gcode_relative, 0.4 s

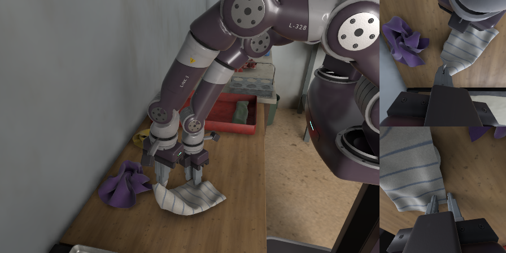R 462 61 793, -2 2 -100, 86 -51 -3, 26. L 516 189 905, 10 -1 -99, -96 26 -10, 3. Base. Camera 297 685 1419, 23 -81 -55, -97 -26 -2

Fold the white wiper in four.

T1 G91 G1 X-1.1 Y0.6 Z0.0 A0.0 B0.0 C0.0 S20.7
T2 G91 G1 X-0.1 Y-0.3 Z0.1 A0.0 B0.0 C0.0 S0.0
